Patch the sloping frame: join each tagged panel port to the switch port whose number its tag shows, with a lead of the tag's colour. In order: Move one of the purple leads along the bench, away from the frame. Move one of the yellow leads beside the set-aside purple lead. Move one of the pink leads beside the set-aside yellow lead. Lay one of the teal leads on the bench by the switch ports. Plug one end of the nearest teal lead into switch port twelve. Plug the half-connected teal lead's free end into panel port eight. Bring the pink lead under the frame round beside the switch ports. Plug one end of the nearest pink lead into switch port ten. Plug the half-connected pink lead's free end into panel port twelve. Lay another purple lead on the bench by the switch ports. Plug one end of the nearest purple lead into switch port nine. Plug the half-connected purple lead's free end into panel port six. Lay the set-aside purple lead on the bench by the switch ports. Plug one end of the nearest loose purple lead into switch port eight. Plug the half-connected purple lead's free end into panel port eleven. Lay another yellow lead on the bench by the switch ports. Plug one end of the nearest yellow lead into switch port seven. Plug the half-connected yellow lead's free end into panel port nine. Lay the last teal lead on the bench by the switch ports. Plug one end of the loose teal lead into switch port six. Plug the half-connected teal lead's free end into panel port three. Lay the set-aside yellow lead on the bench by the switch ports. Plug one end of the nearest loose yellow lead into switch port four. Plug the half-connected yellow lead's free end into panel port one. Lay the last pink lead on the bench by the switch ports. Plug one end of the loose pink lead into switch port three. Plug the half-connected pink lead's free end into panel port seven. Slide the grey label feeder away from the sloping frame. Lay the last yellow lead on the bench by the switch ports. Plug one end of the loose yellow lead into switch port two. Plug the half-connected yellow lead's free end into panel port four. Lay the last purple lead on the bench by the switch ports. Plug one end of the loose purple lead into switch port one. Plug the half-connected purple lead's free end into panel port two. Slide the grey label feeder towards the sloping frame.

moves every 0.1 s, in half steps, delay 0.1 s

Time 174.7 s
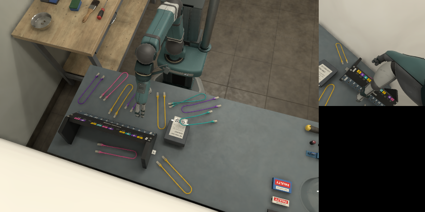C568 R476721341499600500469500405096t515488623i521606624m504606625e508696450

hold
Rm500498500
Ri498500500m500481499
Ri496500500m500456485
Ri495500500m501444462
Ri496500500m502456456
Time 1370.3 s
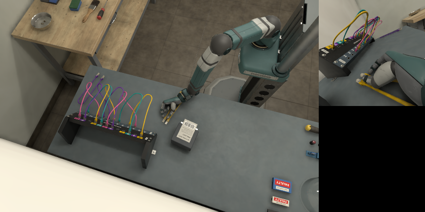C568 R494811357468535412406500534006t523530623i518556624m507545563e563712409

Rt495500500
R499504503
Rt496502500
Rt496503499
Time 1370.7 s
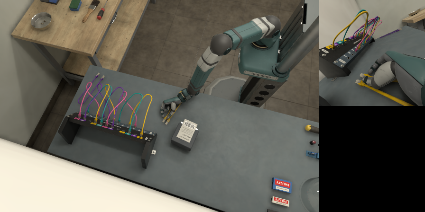C568 R494811357468535412406500535008t522528623i518556624m507545563e563712409

hold
Rt496504499
hold
Rt496504499
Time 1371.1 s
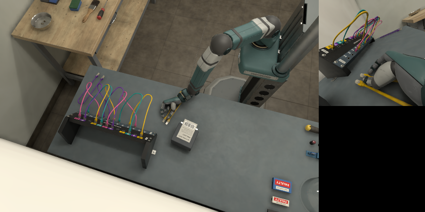C568 R494811357468535412406500535007t521528623i518556624m507545562e563712409

Rt496504499
Rt496504499
Rt496504499
Rt496505499
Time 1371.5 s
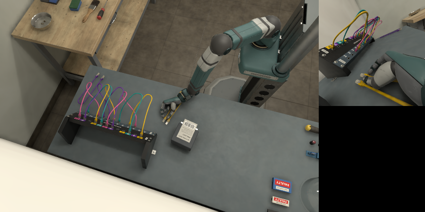C568 R494811357468535412406500535006t522529623i518556624m507545562e563712409

R499504503
hold
hold
R500490500502500499500
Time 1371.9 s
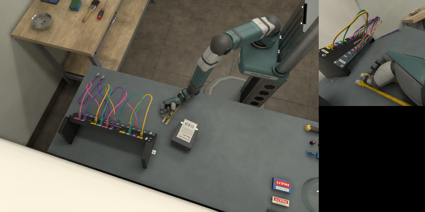C568 R494811357468535412406500535005t522531623i518556624m507545563e563712409

R501478497t495502500
R504482489504498498500t497501500
R508500485506496495500t499498501i499504501m500499504
R506512489t499496502i498507501m500498507
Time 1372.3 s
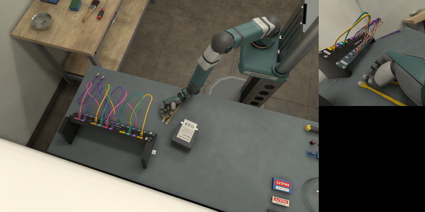C568 R495808357468536412406500534002t518534622i518556624m507545562e564709409

R502514495t499496502m500498505
R502512499t498495502i499504501m500498504
Rt497495501m500500502
Rt499498500i500501500m500500502
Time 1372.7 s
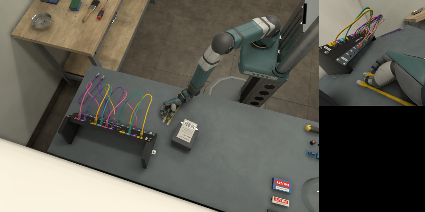C568 R496810355470539413405501533007t517531624i516563625m507543568e564710408

hold
Rm499501502
Rm499501502
R498502501m499502503
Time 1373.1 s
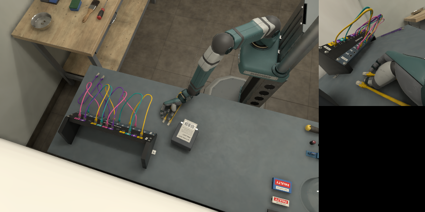C568 R496810355470539413405501533010t516529624i516564625m507543570e564710408

hold
Rm500501502
hold
hold
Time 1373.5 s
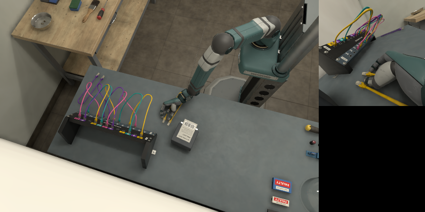C568 R495810355470539413406501533010t516529624i516564625m506544572e564710408

Rt498504501i499498501m500500503
hold
Rt499504500i500497500m500500502
Rt499506500i500494500
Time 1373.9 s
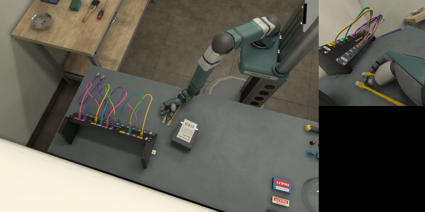C568 R495810355470539413406501533007t516531625i515563626m506543574e564710408

Rt499506500
Rt499505500i499500500
Rt499502499i500497499
Rt500508497i502490497m500500499
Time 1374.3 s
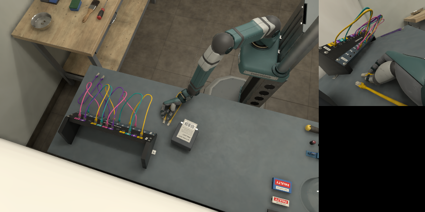C568 R495810355470539413406501533002t516535625i515560626m506543574e564710408

Rt501514495i503484495m500500497
Rt501518494i503481494
Rm500500497
Rm500500497
